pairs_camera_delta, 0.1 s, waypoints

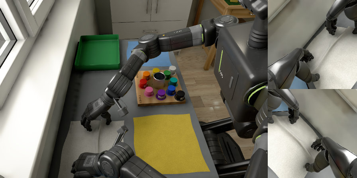R -146 150 772, -1 68 73, -95 23 -23, 60, tips 15 9 124, 21 84 125, 5 85 125, -13 84 122, -28 88 109. L -142 283 651, -1 67 74, 97 20 -17, 58, tips 15 -11 124, 21 -83 125, 4 -83 125, -12 -84 122, -28 -87 110. Base. Camera 687, 0 -67 -74

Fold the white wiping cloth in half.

R: position x=+5 y=+1 z=+4 rotation rx=+0.5 ry=+0.4 rz=-0.4 grip=+21 thumb thumb_x=+0 thumb_y=-16 thumb_z=-1 index index_x=+0 index_y=+5 index_z=+0 middle middle_x=+0 middle_y=+4 middle_z=+0 ring ring_x=+0 ring_y=+5 ring_z=+0 little little_x=+1 little_y=+2 little_z=+0 | L: position x=+3 y=+2 z=+1 rotation rx=+0.3 ry=+0.5 rz=-0.4 grip=+13 thumb thumb_x=+0 thumb_y=+10 thumb_z=+0 index index_x=+0 index_y=-3 index_z=+0 middle middle_x=+0 middle_y=-2 middle_z=+0 ring ring_x=+0 ring_y=-3 ring_z=+0 little little_x=+0 little_y=-3 little_z=+0 | base forward=+0 left=+0 turn_left=+0.0
